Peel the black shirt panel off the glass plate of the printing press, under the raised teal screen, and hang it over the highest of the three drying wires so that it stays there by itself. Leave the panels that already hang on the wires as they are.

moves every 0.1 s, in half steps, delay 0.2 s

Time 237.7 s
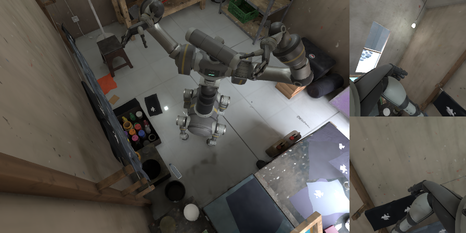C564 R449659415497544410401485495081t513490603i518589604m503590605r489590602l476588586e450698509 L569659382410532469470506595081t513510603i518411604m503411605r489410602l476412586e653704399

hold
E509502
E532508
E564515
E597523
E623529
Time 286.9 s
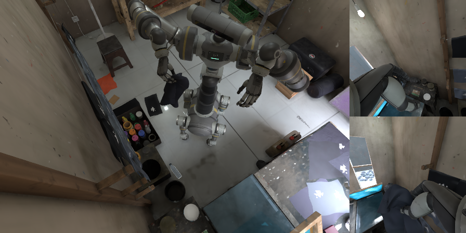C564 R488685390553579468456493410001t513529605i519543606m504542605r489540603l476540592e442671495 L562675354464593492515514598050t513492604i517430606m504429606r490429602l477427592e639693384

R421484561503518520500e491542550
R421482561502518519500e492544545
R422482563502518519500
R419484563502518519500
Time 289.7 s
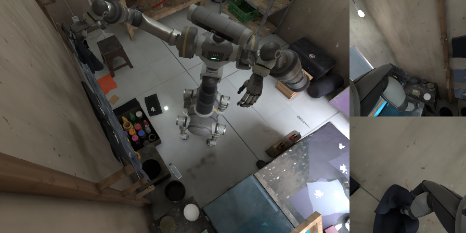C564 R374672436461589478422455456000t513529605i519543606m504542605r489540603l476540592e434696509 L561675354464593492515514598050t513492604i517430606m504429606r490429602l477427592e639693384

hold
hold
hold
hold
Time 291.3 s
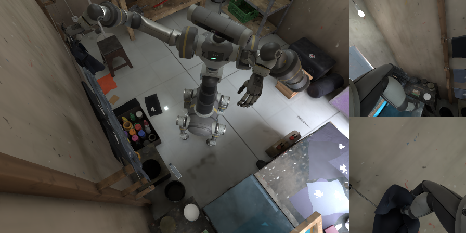C564 R364676432458588476424452456000t513529605i519543606m504542605r489540603l476540592e432698505 L561675354464593492515514598050t513492604i517430606m504429606r490429602l477427592e639693384

R442516484
R440516488
R441518493500500500500
R442524497500500497500
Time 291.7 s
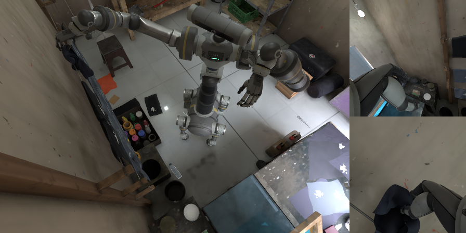C564 R351680429458587476424451457000t513529605i519543606m504542605r489540603l476540592e432694499 L561675354464593492515514598050t513492604i517430606m504429606r490429602l477427592e639693384

R445532497502500496500
R450538498502500496500
R459546496504502495500
R466552496505502494500
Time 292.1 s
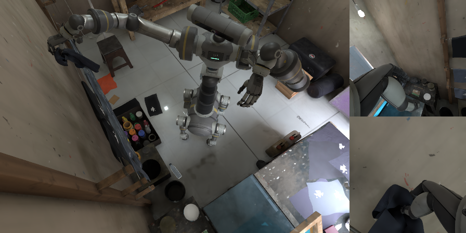C564 R339686428460589477423454456000t513529605i519543606m504542605r489540603l476540592e431691492 L561675354464593492515514598050t513492604i517430606m504429606r490429602l477427592e639693384

R476556496505500491500
R485558494505500491500
R494556495505500491500
R500546500505500491500
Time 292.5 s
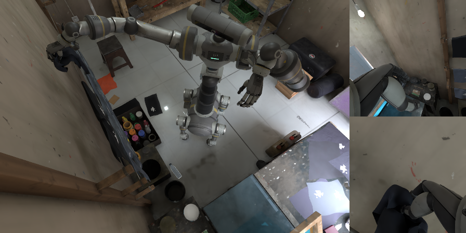C564 R334698427466592481420461455000t513529605i519543606m504542605r489540603l476540592e430692486 L561675354464593492515514598050t513492604i517430606m504429606r490429602l477427592e639693384

R501528502
hold
hold
hold
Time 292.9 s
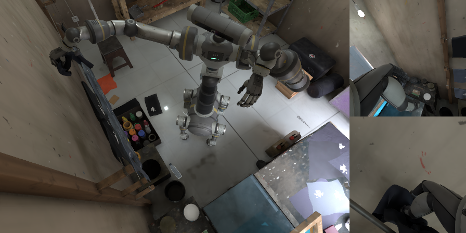C564 R334705427470594483418465454000t513529605i519543606m504542605r489540603l476540592e429694486 L561675354464593492515514598050t513492604i517430606m504429606r490429602l477427592e639693384

hold
hold
hold
hold
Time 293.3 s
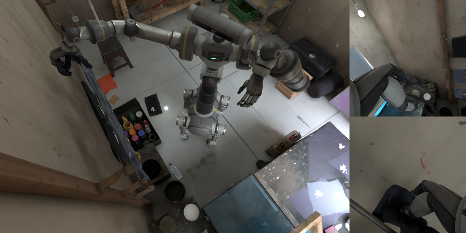C564 R334705427470594483418465454000t513529605i519543606m504542605r489540603l476540592e429694486 L561675354464593492515514598050t513492604i517430606m504429606r490429602l477427592e639693384

hold
hold
hold
hold
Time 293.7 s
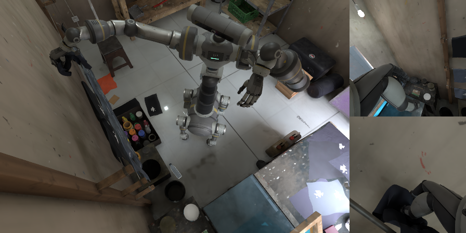C564 R334705427470594483418465454000t513529605i519543606m504542605r489540603l476540592e429694486 L561675354464593492515514598050t513492604i517430606m504429606r490429602l477427592e639693384

hold
hold
hold
hold
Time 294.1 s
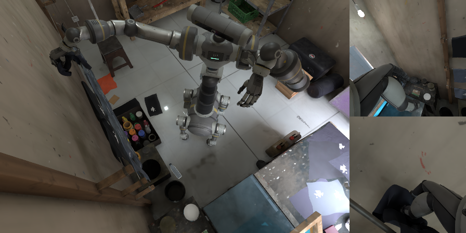C564 R334705427470594483418465454000t513529605i519543606m504542605r489540603l476540592e429694486 L561675354464593492515514598050t513492604i517430606m504429606r490429602l477427592e639693384

hold
hold
hold
hold
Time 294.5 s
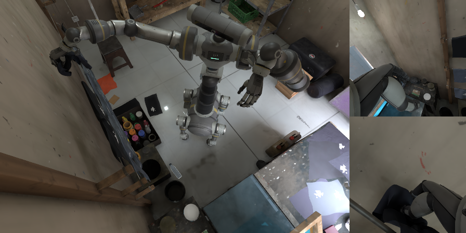C564 R334705427470594483418465454000t513529605i519543606m504542605r489540603l476540592e429694486 L561675354464593492515514598050t513492604i517430606m504429606r490429602l477427592e639693384

hold
hold
hold
hold
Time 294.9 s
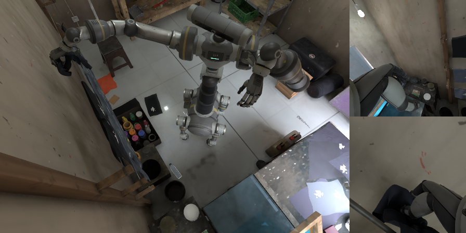C564 R334705427470594483418465454000t513529605i519543606m504542605r489540603l476540592e429694486 L561675354464593492515514598050t513492604i517430606m504429606r490429602l477427592e639693384

hold
hold
hold
hold
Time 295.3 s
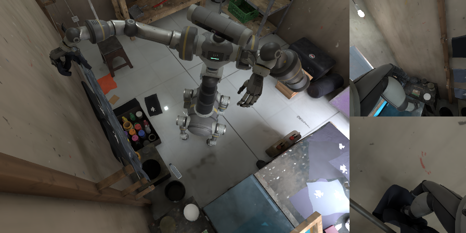C564 R334705427470594483418465454000t513529605i519543606m504542605r489540603l476540592e429694486 L561675354464593492515514598050t513492604i517430606m504429606r490429602l477427592e639693384

hold
R512484509497500502500
R525468516495500506500
R530462520495500509500
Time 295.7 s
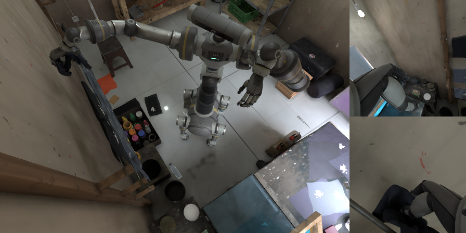C564 R335704428469593483419465454000t513529605i519543606m504542605r489540603l476540592e429695488 L561675353464593492515514598050t513492604i517430606m504429606r490429602l477427592e639693384

R532462518495500509500
R532462518496500508500e499532531
R532464518495500506500e497536522
R533462520495500506500e497538515
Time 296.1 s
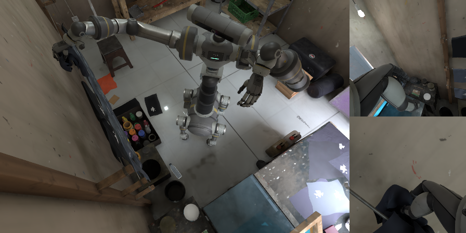C564 R341695432463590479421457455000t513529605i519543606m504542605r489540603l476540592e429702497 L561675354464593492515514598050t513492604i517430606m504429606r490429602l477427592e639693384

R529464518496500508500e498522514
R508478507498500504500e502498506
R485496494e502480493
R475508484500500497500
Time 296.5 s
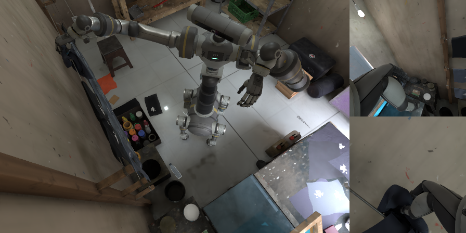C564 R346688435458588476424452457000t513530605i519543606m504542605r489540603l476540592e429706499 L562675354464593492515514598050t513492604i517430606m504429606r490429602l477427592e639693384

R472514481502500496500
R471522482504500495500
R475534484504500492500
R480544488504500489500
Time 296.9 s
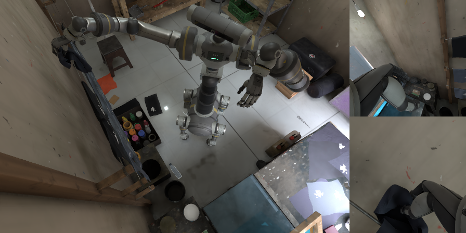C564 R341692431461590478422456456000t513530605i519543606m504542605r489540603l476540592e430698496 L561675354464593492515514598050t513492604i517430606m504429606r490429602l477427592e639693384

R487548493506500488500
R494548499507500489500
R501532502505500494500
R503514500502500496500
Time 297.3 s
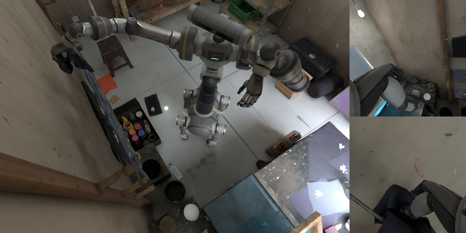C564 R338702430469593482419464454000t513529605i519543606m504542605r489540603l476540592e429697492 L561675354464593492515514598050t513492604i517430606m504429606r490429602l477427592e639693384

R500502500
hold
hold
hold
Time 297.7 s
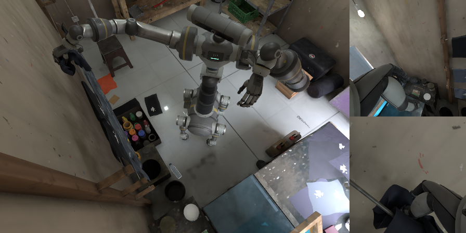C564 R338703430471594483418466454000t513529605i519543606m504542605r489540603l476540592e429697492 L561675354464593492515514598050t513492604i517430606m504429606r490429602l477427592e639693384

hold
hold
hold
hold
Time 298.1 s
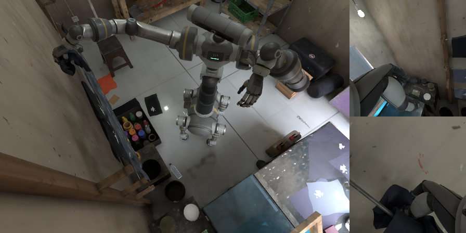C564 R338703430471594483418466454000t513529605i519543606m504542605r489540603l476540592e429697492 L561675354464593492515514598050t513492604i517430606m504429606r490429602l477427592e639693384

hold
hold
hold
hold
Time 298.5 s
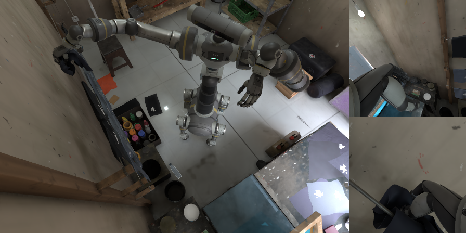C564 R338703430471594483418466454000t513529605i519543606m504542605r489540603l476540592e429697492 L561675354464593492515514598050t513492604i517430606m504429606r490429602l477427592e639693384

hold
hold
hold
hold
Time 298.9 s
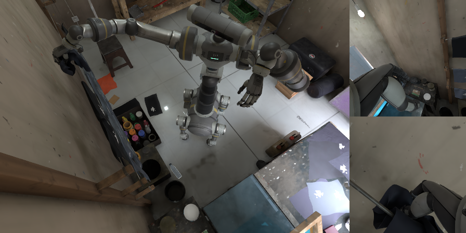C564 R338703430471594483418466454000t513529605i519543606m504542605r489540603l476540592e429697492 L561675354464593492515514598050t513492604i517430606m504429606r490429602l477427592e639693384

hold
Rt506539476i496476487m500490494r501495497l500501500
Rt503521490i499493497m499503499r499507500l497510502
Rt500492499i500518501m499521501r498525501l498526502
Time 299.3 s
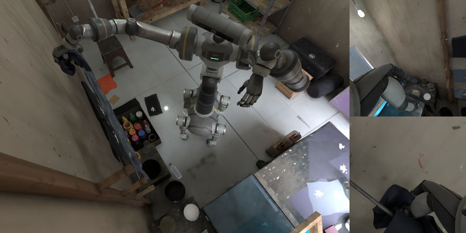C564 R338703430471594483418466454000t513529605i519543606m504542605r489540603l476540592e429697492 L561675354464593492515514598050t513492604i517430606m504429606r490429602l477427592e639693384

Rt500476500i500526500m499529500r499529501l501527500
Rt499470500i499530498m500526499r501525498l502521498
Rt500480500i499517498m500514499r502512498l503512498
Rr502506498
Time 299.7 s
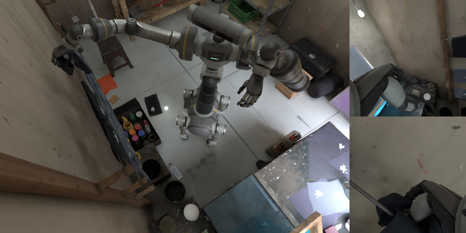C564 R338703430471594483418466454043t513512605i519567606m503569606r488568604l476568593e429697492 L561675354464593492515514598050t513492604i517430606m504429606r490429602l477427592e639693384

Rt500496500r501502500l501503499
Rt500497500i500499500r500501500
hold
hold
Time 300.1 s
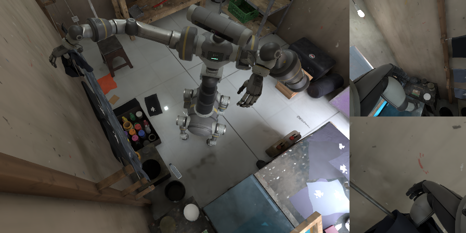C564 R338703430471594483418466454055t512506605i518574605m503574605r490574602l477573592e429697492 L561675354464593492515514598050t513492604i517430606m504429606r490429602l477427592e639693384

hold
hold
hold
hold
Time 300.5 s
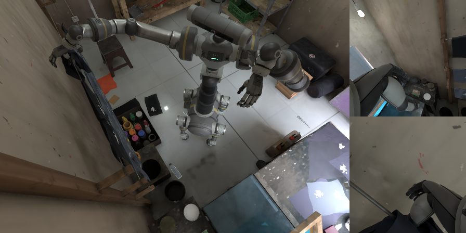C564 R338703430471594483418466454055t512505605i518573605m503574605r489574602l477573592e429697492 L561675354464593492515514598050t513492604i517430606m504429606r490429602l477427592e639693384

hold
R500492500500500503500
R496470498496500505500
R495450496495500509500
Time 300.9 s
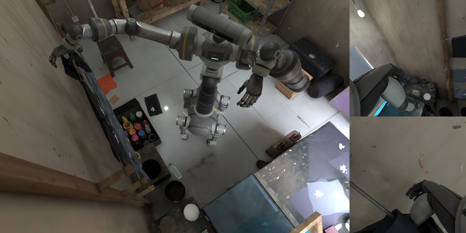C564 R338703430471594483418466454056t513505605i518573605m503574605r489574602l477573592e429697492 L561675354464593492515514598050t513492604i517430606m504429606r490429602l477427592e639693384

R494440495495500509500t500501500
R495436496495500509500
R503434500495500509500
R516434511496500508500t500501500
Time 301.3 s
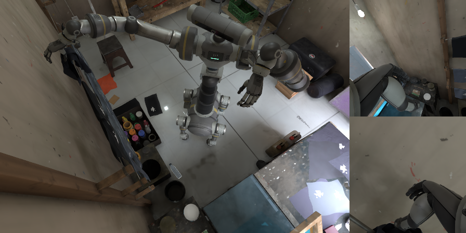C564 R336691429465591479421459455056t513504604i518573605m503574605r489574602l477573592e431690488 L561675354464593492515514598050t513492604i517430606m504429606r490429602l477427592e639693384

R533434520498500507500
R548436529498500504500
R561446533498500501500
R573458535
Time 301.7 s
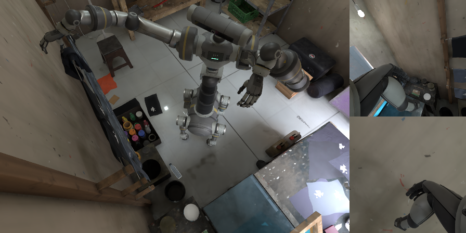C564 R343676432460589477423454456056t513505604i518573605m503574605r489574602l477573592e433687493 L561675354464593492515514598050t513492604i517430606m504429606r490429602l477427592e639693384

R581472536502500499500
R587484534e502534552
R591494533502500496500
R593500532502500493500
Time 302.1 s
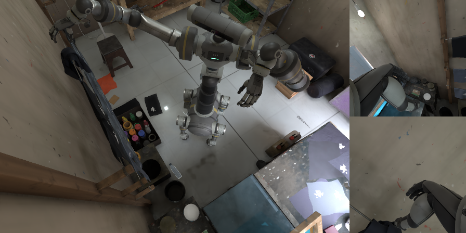C564 R360669440460589477423454456056t513505604i518573605m503574605r489574602l477573592e434693505 L561675354464593492515514598050t513492604i517430606m504429606r490429602l477427592e639693384

R592500530502500493500
R581500526504500495500
R563500522504500495500
R542502515
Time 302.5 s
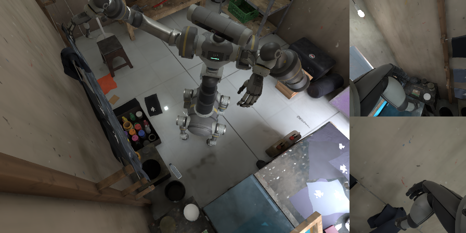C564 R380669446463590479421457456056t513505604i518573605m503574605r489574602l477573592e435700513 L561675354464593492515514598050t513492604i517430606m504429606r490429602l477427592e639693384

R521502507
hold
hold
hold
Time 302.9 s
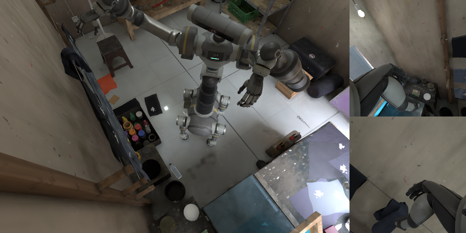C564 R386669448464591480421459455056t513505604i518573605m503574605r489574602l477573592e436700515 L561675354464593492515514598050t513492604i517430606m504429606r490429602l477427592e639693384

hold
hold
hold
hold
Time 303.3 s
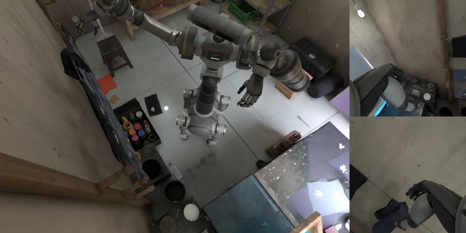C564 R386669448464591480421459455056t513505604i518573605m503574605r489574602l477573592e436700515 L561675354464593492515514598050t513492604i517430606m504429606r490429602l477427592e639693384

hold
hold
hold
hold
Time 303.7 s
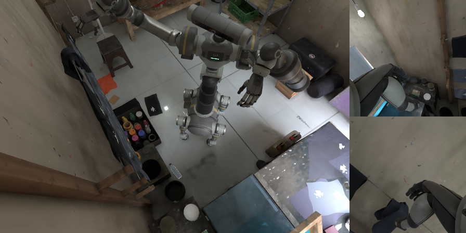C564 R386669448464591480421459455056t513505604i518573605m503574605r489574602l477573592e436700515 L561675354464593492515514598050t513492604i517430606m504429606r490429602l477427592e639693384

hold
hold
hold
hold
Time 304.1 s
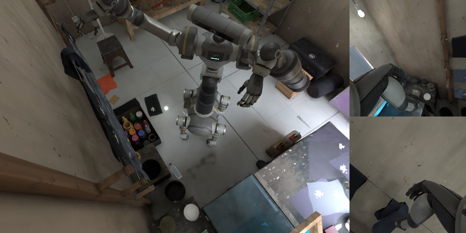C564 R385669448464591480421459455056t513505604i518573605m503574605r489574602l477573592e436700515 L561675354464593492515514598050t513492604i517430606m504429606r490429602l477427592e639693384

done
